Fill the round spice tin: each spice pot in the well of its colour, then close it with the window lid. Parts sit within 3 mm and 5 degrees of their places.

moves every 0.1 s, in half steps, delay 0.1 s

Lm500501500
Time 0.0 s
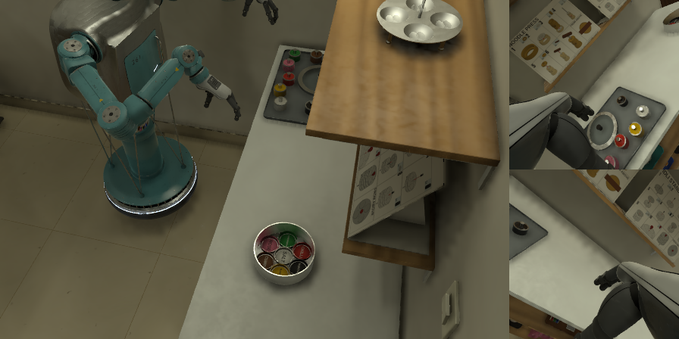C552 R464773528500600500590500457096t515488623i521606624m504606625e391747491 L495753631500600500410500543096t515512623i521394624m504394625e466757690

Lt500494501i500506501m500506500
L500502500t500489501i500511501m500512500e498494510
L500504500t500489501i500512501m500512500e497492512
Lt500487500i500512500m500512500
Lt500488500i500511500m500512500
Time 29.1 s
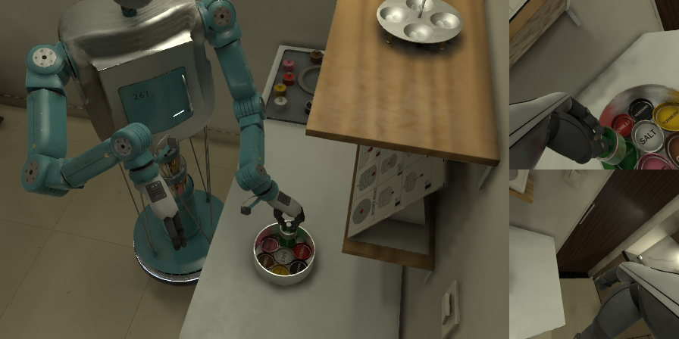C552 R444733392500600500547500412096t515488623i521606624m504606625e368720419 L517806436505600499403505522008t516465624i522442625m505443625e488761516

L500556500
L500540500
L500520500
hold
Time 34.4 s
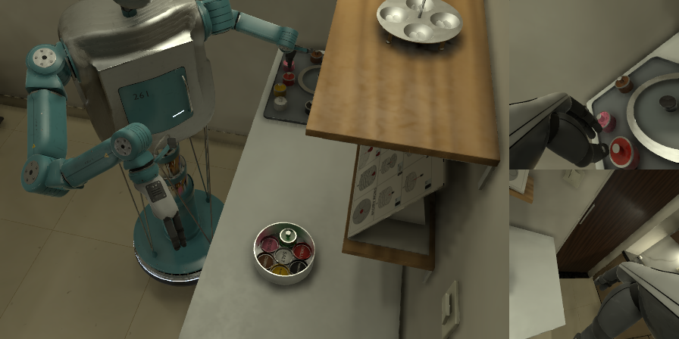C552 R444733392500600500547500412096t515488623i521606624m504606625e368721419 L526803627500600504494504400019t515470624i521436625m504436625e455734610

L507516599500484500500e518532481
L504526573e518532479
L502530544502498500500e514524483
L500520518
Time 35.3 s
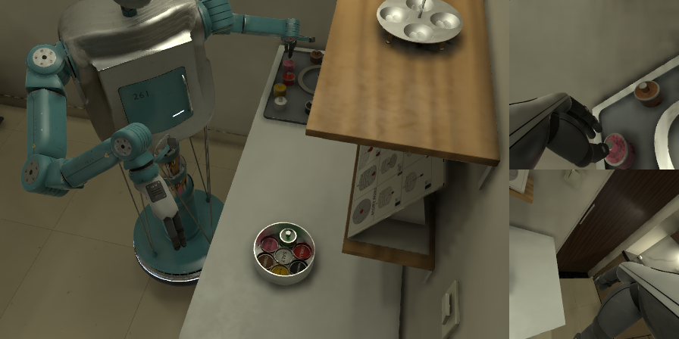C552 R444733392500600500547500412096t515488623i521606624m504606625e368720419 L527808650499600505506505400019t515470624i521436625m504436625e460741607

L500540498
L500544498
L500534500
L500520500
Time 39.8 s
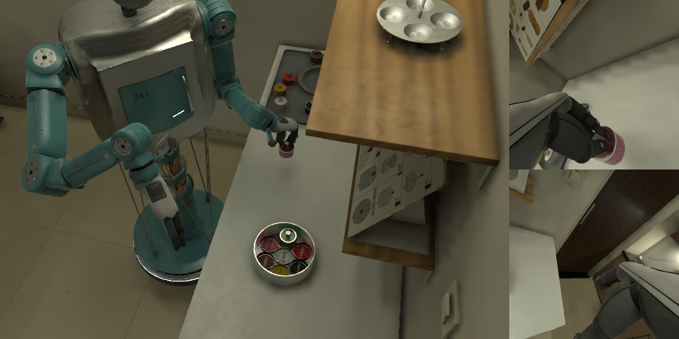C552 R444733392500600500547500412096t515488623i521606624m504606625e368721419 L518796510504600503418506443007t515464624i521443625m504441625e465770558

L477500390500524502500e511502425
L475500389498524500500e509498424
L475500389498522500500
L473498389498520500500
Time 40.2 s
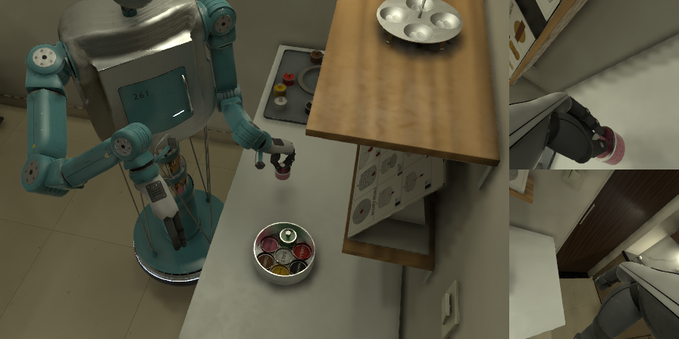C552 R444733392500600500547500412096t515488623i521606624m504606625e368720419 L513796484505600503408506460007t515464624i521443625m504441625e468771542

L473498389498520500500e511486423
L473500389498520502500e526480426
L475500391500518502500e533474425
L475500389500518500500e533466421
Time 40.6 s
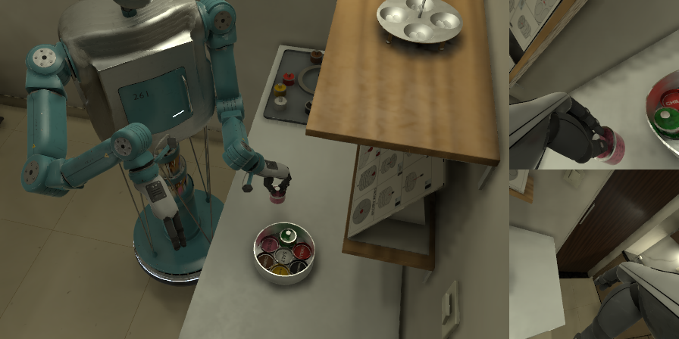C552 R444733392500600500547500412096t515488623i521606624m504606625e368721419 L508796460505600502404505473007t515464624i521443625m504441625e471768525

L473502391498516500500e535458419
L475506395498514502500e533450421
L479514414498508502500e522452430
L485522440498504502500e512464449
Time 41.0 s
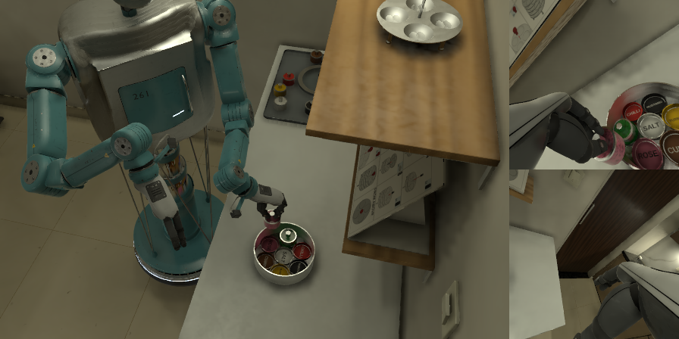C552 R444733392500600500547500412096t515488623i521606624m504606625e368720419 L504797437506600502401506484007t515464624i521443625m504441625e478759508

L493522467e506478472
hold
hold
L500500500
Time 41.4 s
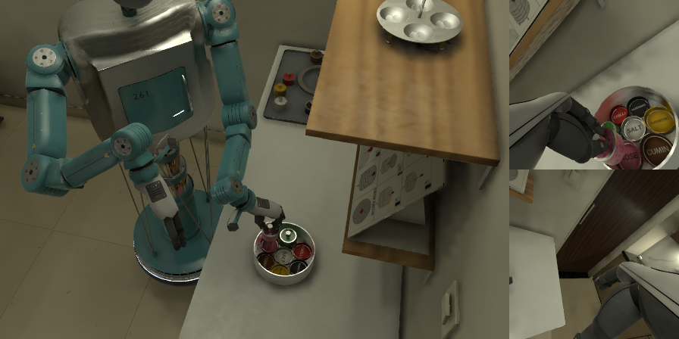C552 R444733392500600500547500412096t515488623i521606624m504606625e368720419 L502801431505600501401505485007t515464624i521443625m504441625e480753500

hold
hold
L498518500t500488496m501505498e504500498
L498540500e508496497
L500558500e508492495
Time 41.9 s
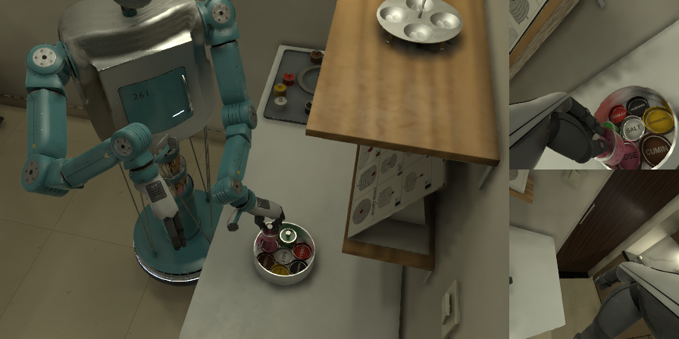C552 R444733392500600500547500412096t515488623i521606624m504606625e368721419 L502802431505600501401505485007t515464624i521443625m504441625e480753500

L500564500e505490490
L500556502e503490488
L500540500e503490490
L500520500
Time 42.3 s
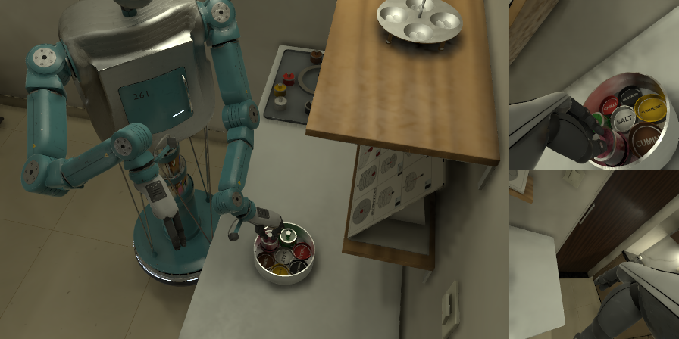C552 R444733392500600500547500412096t515488623i521606624m504606625e368720419 L502815431505600501401505485007t514464624i521443625m504441625e482751498

hold
hold
hold
L500500500t501491497i499505498m500504498
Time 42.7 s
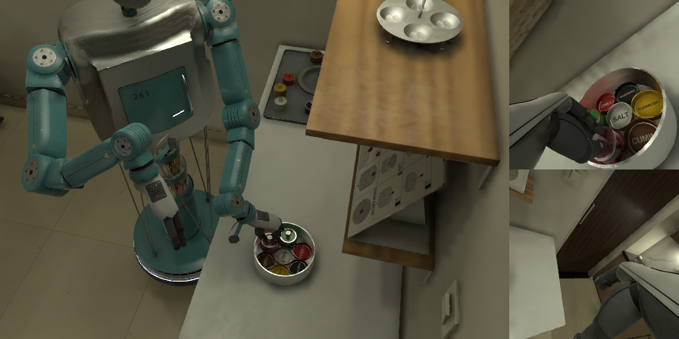C552 R444733392500600500547500412096t515488623i521606624m504606625e368720419 L502817431505600501401505485007t514464624i521443625m504441625e482751498

Lt500497499i500502499m500501499
Lt500501500i500499500m500499500
Lt500501500i500499500
Lt500502500i500498500m500498500
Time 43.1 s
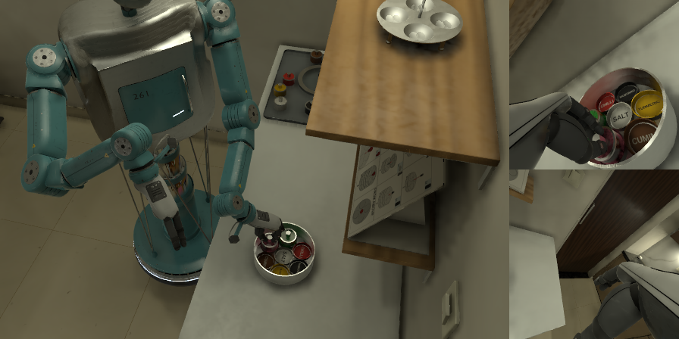C552 R444733392500600500547500412096t515488623i521606624m504606625e368720419 L502817431505600501401505485010t514466624i521442625m504440625e482751498

Lt500502500i500498500m500497500
Lt500503500i500497500m500496500
hold
Li500497500m500499500
Lt501501500
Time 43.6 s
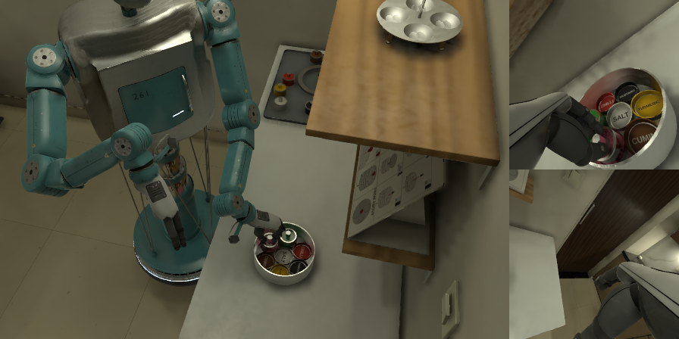C552 R444733392500600500547500412096t515488623i521606624m504606625e368720419 L502817431505600501401505485017t514469624i521438625m504436625e482751498

L500496500t501501500
L500480500
L502460504
L508442525500498500500
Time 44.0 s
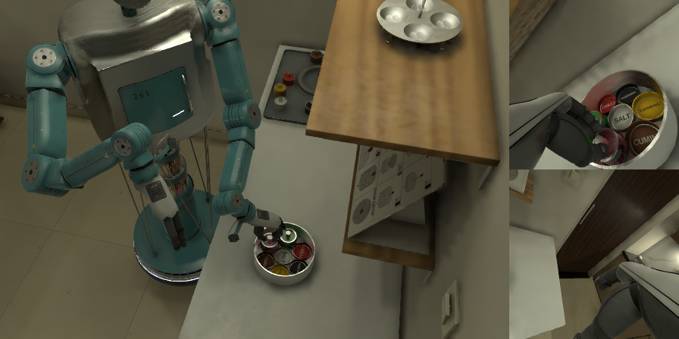C552 R444733392500600500547500412096t515488623i521606624m504606625e368720419 L502815431505600501401505485018t515470624i521437625m504436625e482751498

L514436551502494500500
L521452580502492498500
L528474599502490498500e553530581
L527492607502490498500e520542594
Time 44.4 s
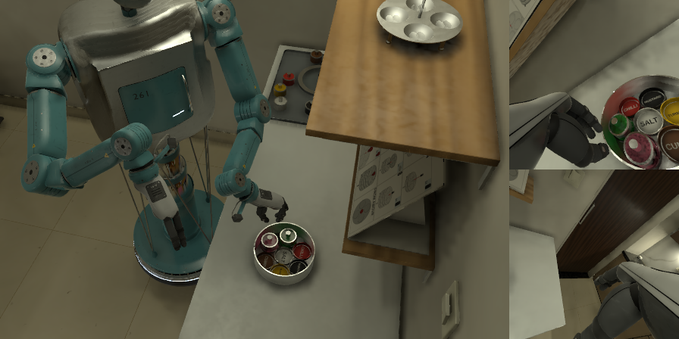C552 R444733392500600500547500412096t515488623i521606624m504606625e368720419 L505803444505600501402506481019t515470624i521437625m504436625e490755508

L527500607502490498500e471554602
L529502611502488498500e447554602
L530502615504486498500e453540598
L532502615504484496500e466526593
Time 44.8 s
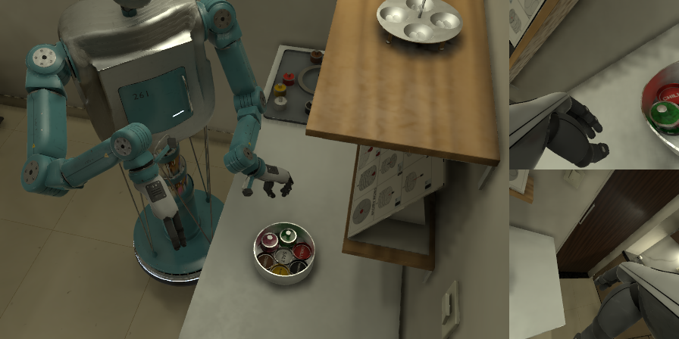C552 R443733392500600500547500412096t515488623i521606624m504606625e368720419 L510802466506600502404506474019t515470624i521437625m504436625e488765528

L532502613502484496500e474516592
L529502611502484496500e466512587
L529500609502484496500e453508582
L529502611504484496500e461500581
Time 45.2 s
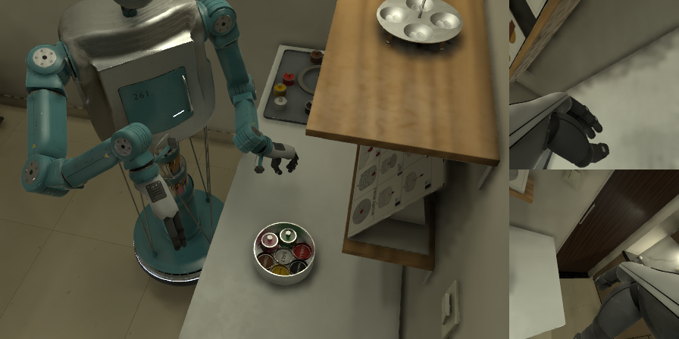C552 R444733392500600500547500412096t515488623i521606624m504606625e368721419 L516802490507600504407508463019t515470624i521437625m504436625e481769548

L529502611504484498500e467492579
L531500611502482498500e465488575
L529500609502482496500
L529500609504482496500
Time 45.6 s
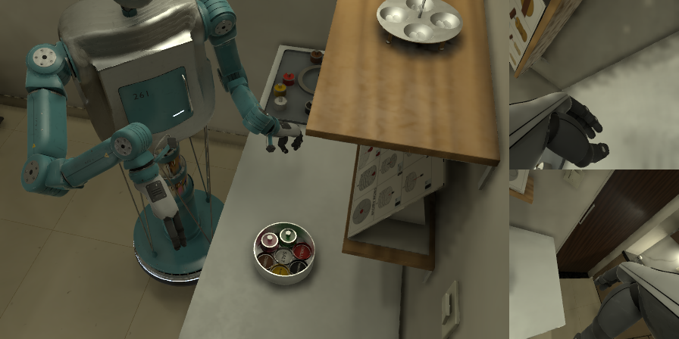C552 R444733392500600500547500412096t515488623i521606624m504606625e368720419 L522802514508600506413510452019t515470624i521437625m504436625e472768565

L529500611504482496500
L529502611502482496500
L529500609502482496500e484466569
L529500609502482498500e487464563
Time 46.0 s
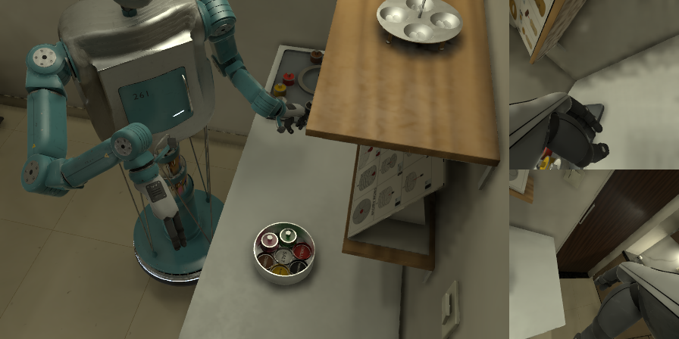C552 R444733392500600500547500412096t515488623i521606624m504606625e368720419 L527803535509599509419512443019t515470624i521437625m504436625e467763580

L529500609502482498500e483464557
L529500611502482496500e480464550
L529500611502482496500e482466545
L529500609504482496500e485466539
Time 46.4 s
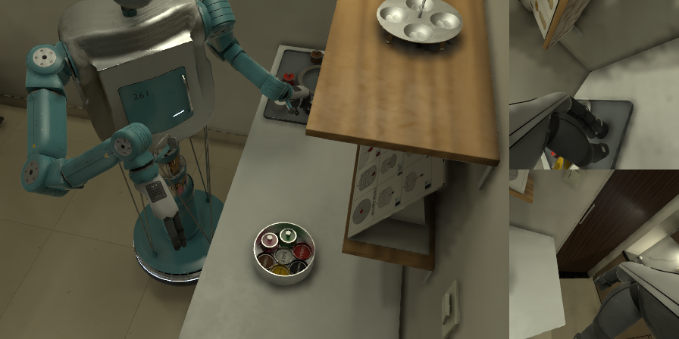C552 R444733392500600500547500412096t515488623i521606624m504606625e368721419 L533803561509599511429514431019t515470624i521437625m504436625e463755593

L529500609504482496500e487468535
L529500611502482498500e489468531
L529500611502484498500e492472527
L529498609502484496500e496474524
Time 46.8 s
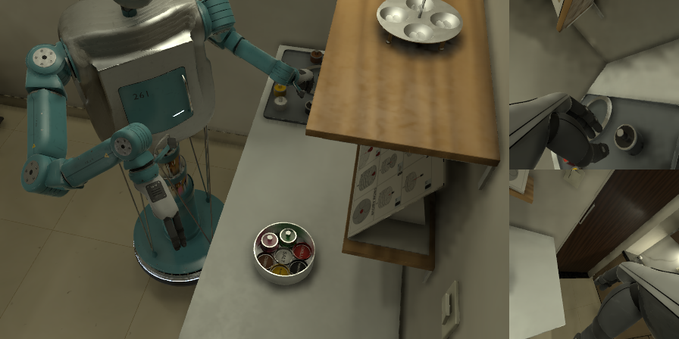C552 R444733392500600500547500412096t515488623i521606624m504606625e368721419 L538803581509599514437516424019t515470624i521437625m504436625e460748600

L529500609502484496500e500476522
L529500609502484498500e506478519
L529500609502486498500e511480517
L529500611502486496500e515480515
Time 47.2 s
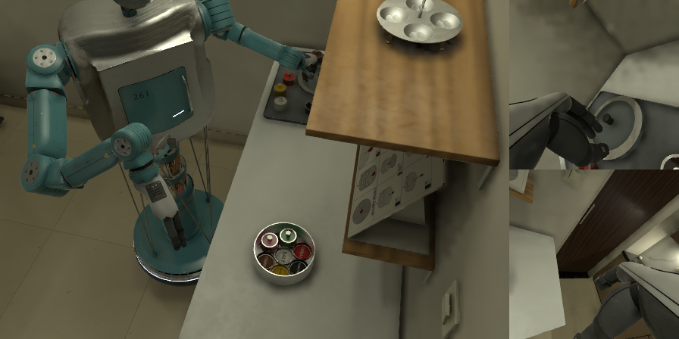C552 R444733392500600500547500412096t515488623i521606624m504606625e368721419 L544803605508598516447518417019t515470624i521437625m504436625e460743605

L529500611502486496500
L529498609502486498500
L529500609502488498500
L531500609502490498500
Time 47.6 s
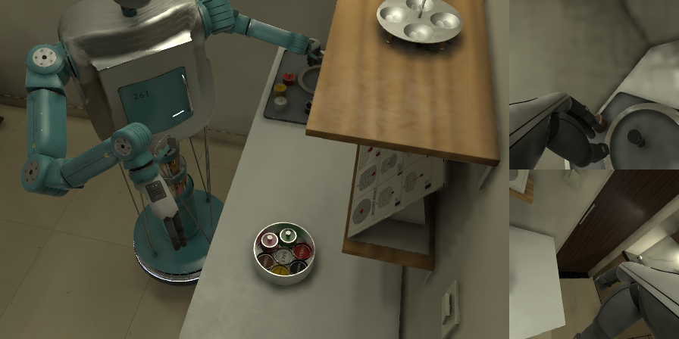C552 R444733392500600500547500412096t515488623i521606624m504606625e368720419 L550803631508598518457520412019t515470624i521437625m504436625e464739608

L529502609502490498500e543482508
L527506607502490498500e552484504
L526512599502492498500
L520522574
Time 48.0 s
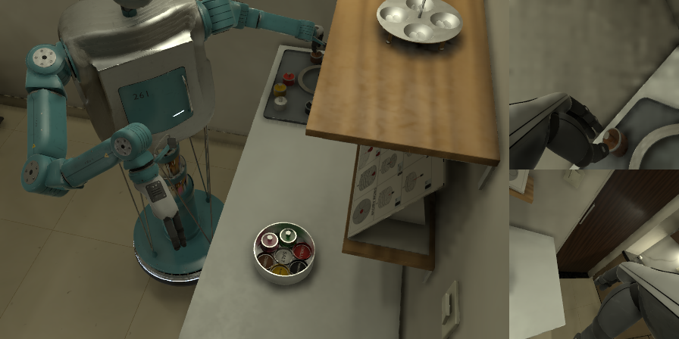C552 R444733392500600500547500412096t515488623i521606624m504606625e368721419 L556804655508598520463521409019t515470624i521437625m504436625e474736610

L512530545
L506522521
hold
L500502500
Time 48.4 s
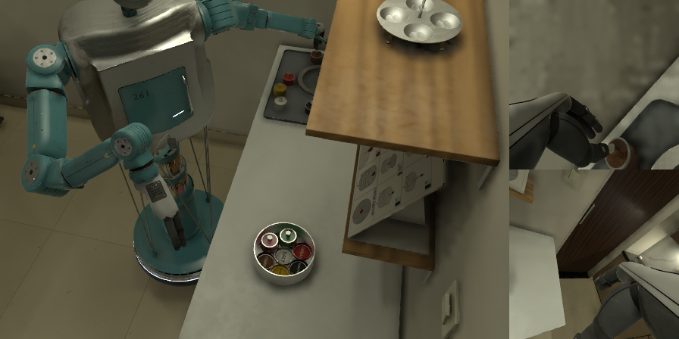C552 R444733392500600500547500412096t515488623i521606624m504606625e368721419 L558808663508598520464521409019t515470624i521437625m504436625e482736607

hold
hold
hold
L500522498
L500542498
